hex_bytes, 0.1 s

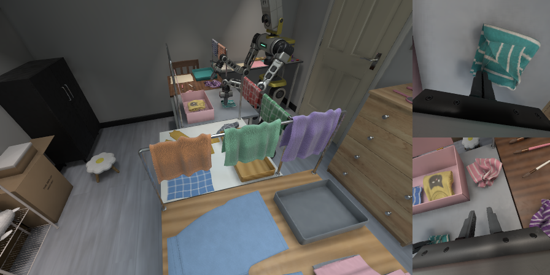R 14 624 1665, -56 82 -12, -20 1 98, 26. L 130 770 1402, 0 100 -1, 98 0 20, 2. Base. Camera 1583, -4 64 77, 100 6 0

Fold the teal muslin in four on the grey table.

800800800800800800C488067E4800800800800F4F800800800
